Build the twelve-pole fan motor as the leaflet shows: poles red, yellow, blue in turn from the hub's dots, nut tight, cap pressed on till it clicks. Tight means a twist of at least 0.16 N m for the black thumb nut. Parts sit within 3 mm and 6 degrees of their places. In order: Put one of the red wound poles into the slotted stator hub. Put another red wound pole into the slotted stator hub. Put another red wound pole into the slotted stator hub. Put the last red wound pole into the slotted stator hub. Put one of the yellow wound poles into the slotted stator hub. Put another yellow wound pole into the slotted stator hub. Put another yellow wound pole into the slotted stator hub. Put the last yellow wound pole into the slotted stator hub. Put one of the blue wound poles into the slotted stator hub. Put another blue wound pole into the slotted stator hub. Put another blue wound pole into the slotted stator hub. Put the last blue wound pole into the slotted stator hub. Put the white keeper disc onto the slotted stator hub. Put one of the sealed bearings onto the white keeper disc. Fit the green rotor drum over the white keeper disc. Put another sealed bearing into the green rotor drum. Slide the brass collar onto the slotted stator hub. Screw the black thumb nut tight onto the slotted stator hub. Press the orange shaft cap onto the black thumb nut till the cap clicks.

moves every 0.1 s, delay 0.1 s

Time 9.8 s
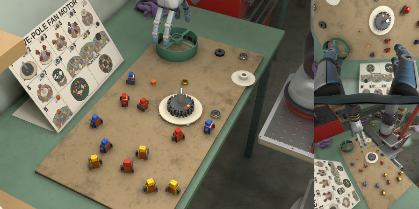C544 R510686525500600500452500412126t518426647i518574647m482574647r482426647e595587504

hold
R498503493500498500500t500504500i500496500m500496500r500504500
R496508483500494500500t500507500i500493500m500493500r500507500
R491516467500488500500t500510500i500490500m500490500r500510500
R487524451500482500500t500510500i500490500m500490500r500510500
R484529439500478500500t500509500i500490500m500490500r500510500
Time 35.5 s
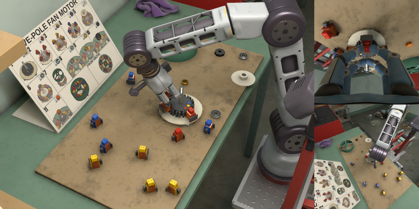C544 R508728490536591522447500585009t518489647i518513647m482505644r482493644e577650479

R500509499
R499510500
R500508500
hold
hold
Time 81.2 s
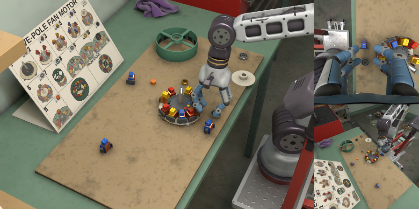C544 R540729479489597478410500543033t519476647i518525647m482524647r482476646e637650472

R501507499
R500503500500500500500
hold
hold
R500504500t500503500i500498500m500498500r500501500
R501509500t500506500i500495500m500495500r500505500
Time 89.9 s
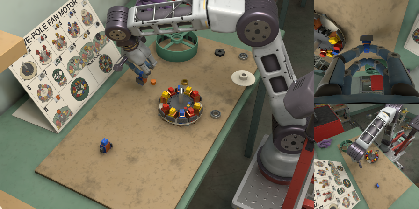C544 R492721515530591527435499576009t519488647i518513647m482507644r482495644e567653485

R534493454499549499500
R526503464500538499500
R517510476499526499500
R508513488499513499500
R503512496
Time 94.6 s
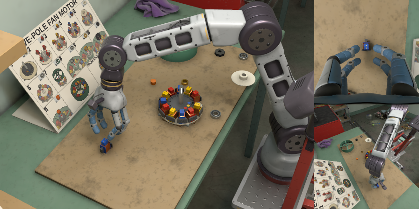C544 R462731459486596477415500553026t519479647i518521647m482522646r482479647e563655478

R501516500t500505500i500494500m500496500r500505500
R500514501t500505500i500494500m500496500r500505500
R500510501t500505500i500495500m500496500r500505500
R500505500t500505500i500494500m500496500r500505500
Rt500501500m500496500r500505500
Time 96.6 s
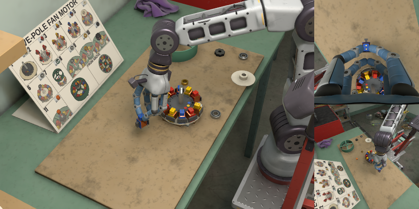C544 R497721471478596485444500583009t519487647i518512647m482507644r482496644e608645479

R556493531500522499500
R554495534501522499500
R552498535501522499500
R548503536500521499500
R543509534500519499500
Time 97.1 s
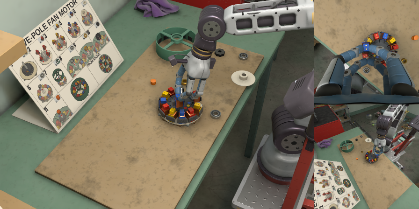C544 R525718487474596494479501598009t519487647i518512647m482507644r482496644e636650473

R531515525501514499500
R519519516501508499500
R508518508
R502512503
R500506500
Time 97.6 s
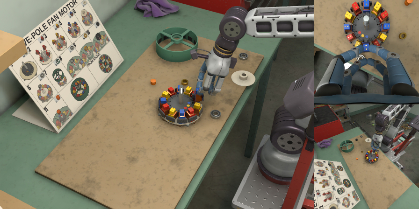C544 R537726497474597498496501600009t519487647i518512647m482507644r482496644e641652467

hold
hold
hold
R500502501500501500500
R500504501
R500508500500501499500
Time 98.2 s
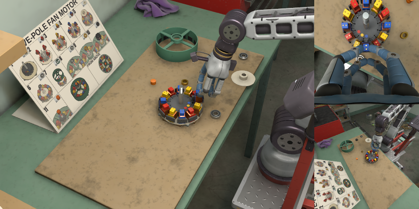C544 R537728497474597499497500600009t519487647i518512647m482507644r482496644e641652467

R501510500
R500512500
R500511500
R500511500
R500509500
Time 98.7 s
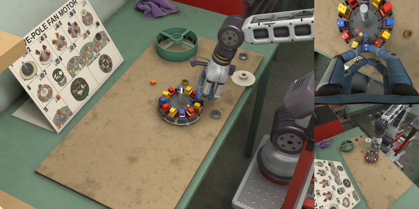C544 R537733497475597499498500600009t519487647i518512647m482507644r482496644e640651468

R500506500
hold
hold
R500500500t500506498i500492497m500496498r500504498
R500499500t500501500i500499500m500499500r500501500
R500496500t500499500i500501500m500501500r500499500
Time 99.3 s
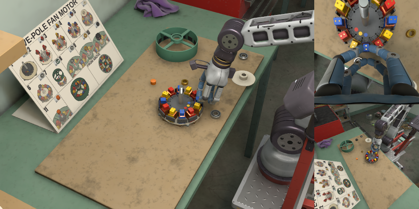C544 R537735497475597499498500600009t519487647i518512647m482508644r482495644e640651468

R501492501
R504486502t500499499i500500499m500501499r500499499
R509483505500500499500i500501500m500501500r500499500
R517483515500500497500t500495500i500505500m500506501r500492501
R525487527500500495500t500492500i500509500m500511502r500486502
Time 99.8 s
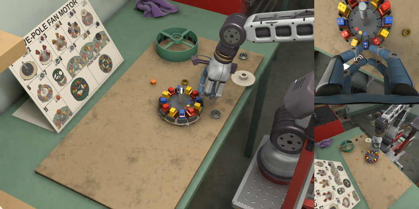C544 R540729498476597499497500600013t519485646i518514647m482509644r482493644e642652465

R532493537500500493500t500490500i500511500m500515502r500483502
R537498543501500492500t500492500i500510500m500513502r500486502
R540502546501500491500t500495500r500491501
R541505546501500491500
R540508546501500491500
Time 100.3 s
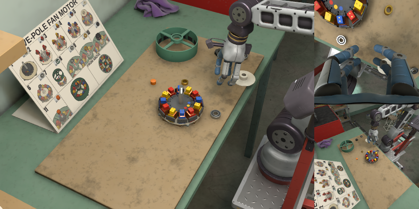C544 R558727518487599499497501600037t519474647i518526647m482526647r482475646e631652453

R538511544501500491500m500501500
R532516537501500492500r500499500
R524520527501500494500
R514518515
R505514507501500498500
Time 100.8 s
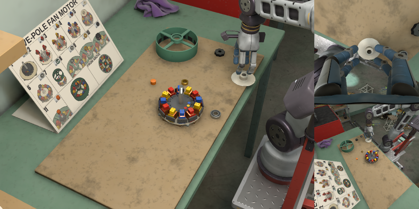C544 R574734536499600499497501600038t519473646i518527647m482527647r482473647e619649457

R501507501
R500503500
hold
hold
R500504500t500503500i500496500m500496500r500503500
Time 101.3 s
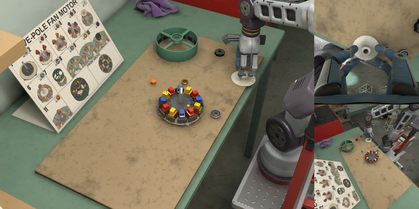C544 R574736537500600500497500600038t519473646i518527647m482527647r482473647e618648458

R501509499t500505500i500494500m500495500r500505500
R501514499m500495500
R501515499t500505500i500494500m500495500r500505500
R500514499t500505500i500494500m500495500r500505500
R500509500500500500500t500505500i500494500m500495500r500505500
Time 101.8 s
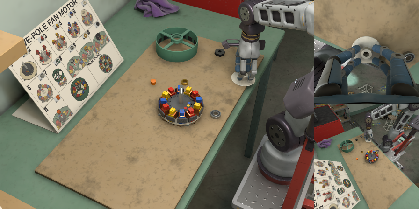C544 R575742537500600500497500600023t519480646i518519647m482520647r482479647e618648459

R500505500t500505500i500494500m500495500r500505500
Rt500505500i500494500m500495500r500505500
Rt500505500i500495500m500495500r500505500
Rt500505500i500494500m500495500r500505500
Rt500505500i500494500m500495500r500505500
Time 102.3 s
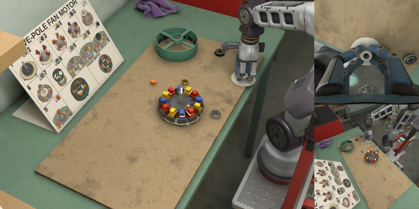C544 R575744537500600500497500600008t519488647i518512647m482513647r482486647e617648459

Rt499500500i500495500m500495500r500505500
R500500500t500499500i500499500m500495500r500505500
R500499500t500503498i500496498m500497498r500503498
R500495500t500509497i500490496m500491496r500509496
R498489499t500513495i500485493m500486493r500514493
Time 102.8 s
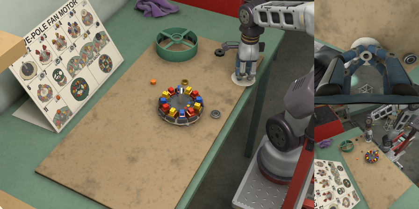C544 R575743537500600500497500600004t518489646i518509647m482510647r482489646e618648459

R491479493t500509497i500488495m500489495r500511495
R482470487m500489495
R469466478
R458466471t500506497i500489495m500490496r500510496
R452468466t500508497i500488494m500489495r500512495
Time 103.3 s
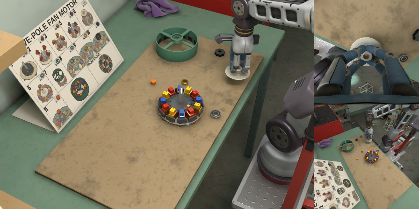C544 R563728529500600500497500600000t519493645i518506646m482506645r482492645e625649459

R449471465t499509496i500486493m500487494r500513494
R448475464
R447477463
R446479462
R446483462
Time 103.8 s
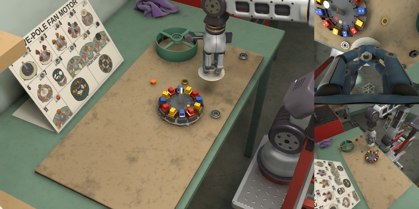C544 R537715510501600501497499600000t519493645i518506646m482506645r482492645e623647472

R449490464
R454498468
R468505478
R482508488
R493506496
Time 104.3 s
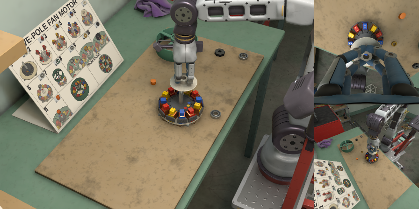C544 R518714496501600500497500600000t519493645i518506646m482506645r482492645e610645479

Rt500504498i500491496m500493497r500508497
hold
hold
R500502501r500509496
R500505501500499501500
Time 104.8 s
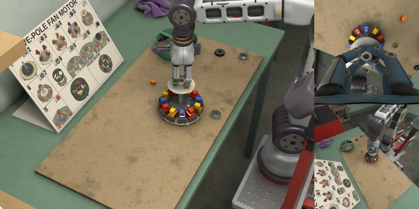C544 R517715496500600500497500600000t519493646i518506646m482506645r482492646e610645479

R500513501
R500520500
R500526500
R500528500
R500529500
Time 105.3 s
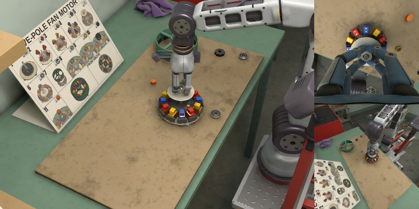C544 R517725496500600500497500600000t519493645i518506646m482506645r482492645e609645479

R500527500t499506497i500490495m500492496
R500521500i500489495m500491496r500510496
R500514500
R500507500
hold
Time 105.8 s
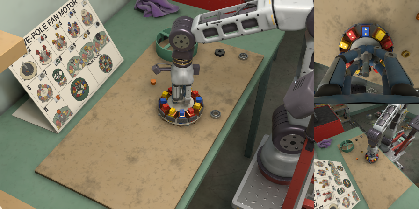C544 R517735496500600500497500600000t519493645i518506646m482506645r482492645e607645479

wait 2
Rt500503498i500493497m500495497r500507497
R500499500t500493501i500506500m500506500r500495500
R499498500t499481501i500519501m500519501r500482501
R499497500t499481501i500524501m500523501r500478501
R500495500t500483501i500522501m500523502r500478501
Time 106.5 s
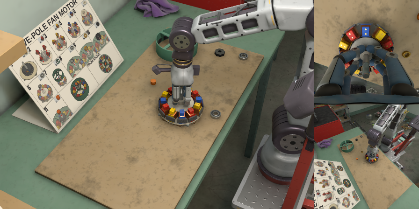C544 R517734496499600500497500600017t519481646i518515646m482515646r482484646e607645479

R501492500t500492500i500511500m500511500r500490500
R500485500m500504500r500497500
R500480500
R500476500m500499500
R501476500
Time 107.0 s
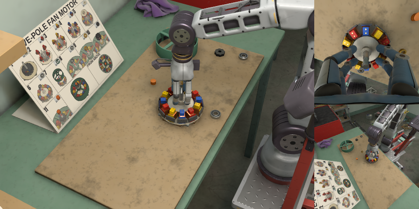C544 R517727496499600500497500600044t518470646i518530646m482531646r482470646e609645479

R505476499
R512478498
R527487494
R541500491500501499500
R550517489
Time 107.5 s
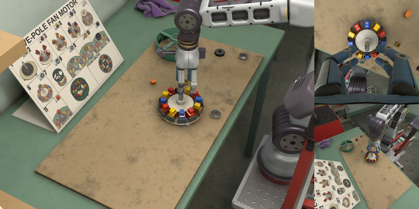C544 R525718495499600500497500600044t518470646i518530646m482530646r482470646e620646477

R550530490
R541538492
R528538494
R514530497
R506519499
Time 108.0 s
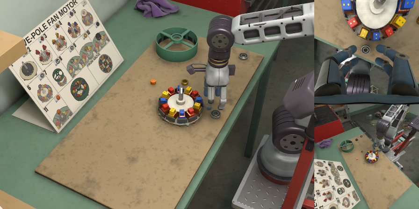C544 R545734491500600500497500600044t518470646i518530646m482530646r482470646e635650474

R501509500
hold
hold
hold
R500503500500501500500t500503500i500497500m500497500r500503500
R500508500t500505500i500495500m500496500r500505500
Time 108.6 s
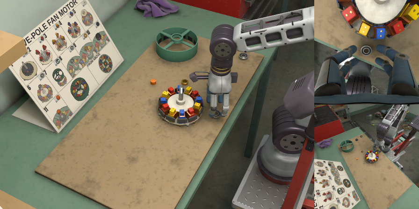C544 R546737491500600500497500600044t518470646i518530646m482530646r482470646e635649474

R501513499m500496500
R501516499t500505500i500495500m500496500r500505500
R501514500t500504500i500496500m500496500r500505500
R500510500t500504500i500496500m500496500
Rt500504500i500496500m500496500r500504500
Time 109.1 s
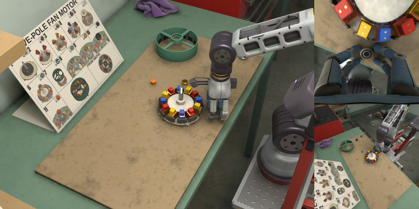C544 R546744490500600500498500600030t518477646i518524646m482524646r482477646e633649474

Rt500504500i500496500m500496500r500504500
Rt500504500i500495500m500496500r500504500
Rt500504500i500495500m500496500r500504500
Rt500504500i500495500m500496500r500505500
Rt500504500i500495500m500496500
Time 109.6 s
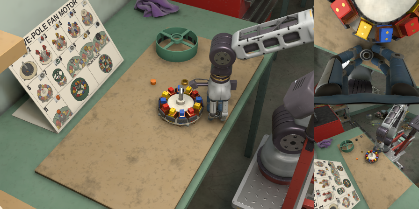C544 R546744490500600500498500600020t518483646i518519647m482518646r482482646e633649474

Rt500504500i500495500m500496500r500505500
Rt500499500i500494500m500501500r500505500
R500500500r500499500
R500499500t500503499i500495498m500495499r500504499
R500496500t500509497i500488495m500488496r500510496
